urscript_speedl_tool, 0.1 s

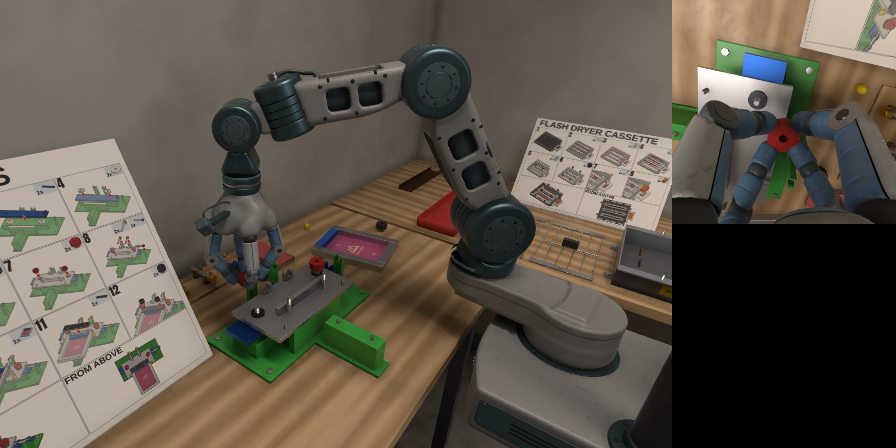R -136 415 629, 0 100 0, -37 0 93, 24, tips 0 -23 156, 22 0 157, 0 20 157, -21 0 157. Base. Camera 551, 2 44 90, 100 -5 0

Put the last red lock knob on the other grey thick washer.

speedl(in_tool([-0.013, -0.106, -0.007, 0.02, -0.01, -0.20]), a=5)
rq_move(240)
set_thumb([0.000, 0.000, 0.000])
set_index([0.000, 0.000, 0.000])
set_middle([0.000, 0.000, 0.000])
set_ring([0.000, 0.000, 0.000])
set_base([0.000, 0.000, 0.00])
